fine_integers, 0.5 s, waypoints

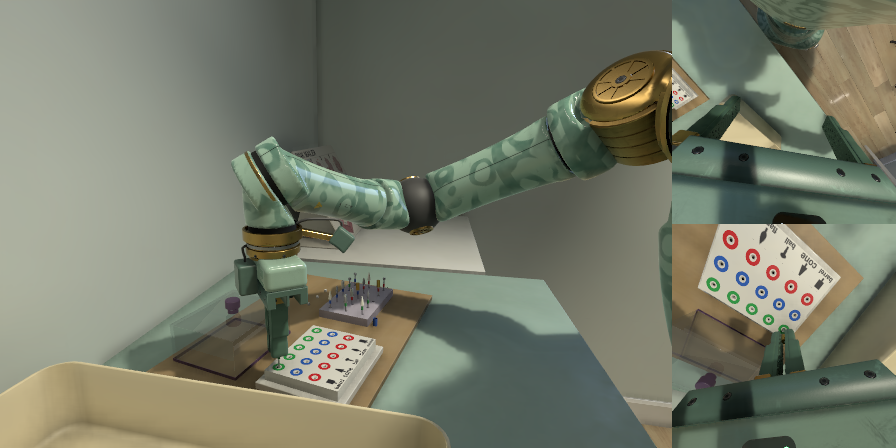R 495 -387 68, 0 0 -100, 1 100 0, 5. L 285 1 319, 0 0 -100, 0 100 0, 110. Base. Camera 611 65 335, -39 -89 -24, -92 40 0
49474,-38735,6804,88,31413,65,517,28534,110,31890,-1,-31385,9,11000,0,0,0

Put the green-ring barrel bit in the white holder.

49468,-38763,6422,88,31421,76,2,28503,109,31897,-2,-31391,11,11000,3,7,0
